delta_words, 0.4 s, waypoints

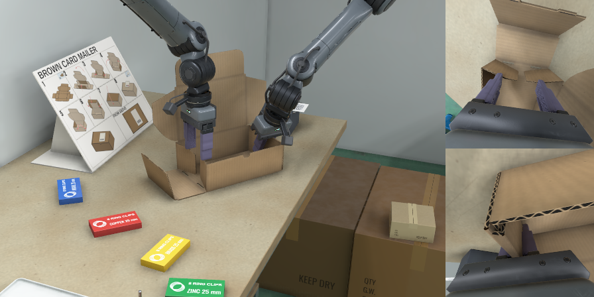R 114 687 1559, -25 89 39, -85 -1 -53, 15. L -56 629 1423, 0 100 0, -53 0 85, 71. Base. Camera 1517, 0 40 92, 100 -1 0

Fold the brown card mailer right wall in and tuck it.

R up 1 away 1 tipaway 1 tipleft 1 close 3 L left 1 down 9 near 2 tipaway 0 close 3 B500500500
